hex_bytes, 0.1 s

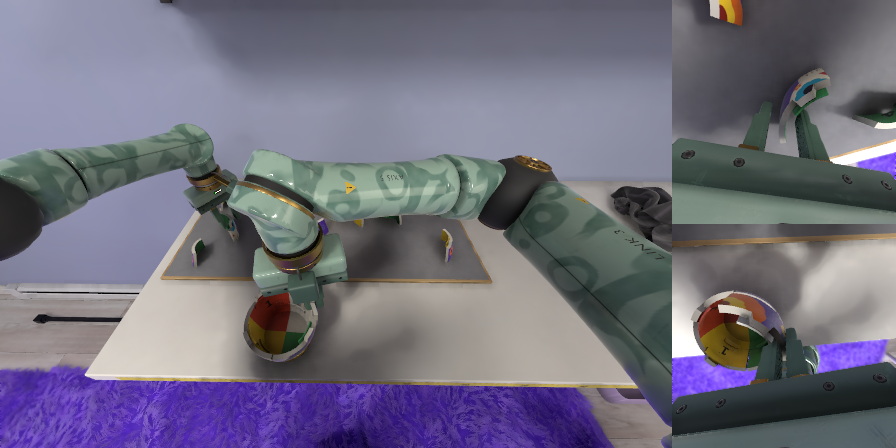R -36 347 184, 9 100 1, 98 -9 17, 7. L -281 424 454, 5 100 6, -65 7 -76, 30. Base. Camera 459, 0 70 72, 100 0 0

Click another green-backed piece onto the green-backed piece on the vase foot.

7FC7F483E800800800FFF7FB802810800800800BB1800800800
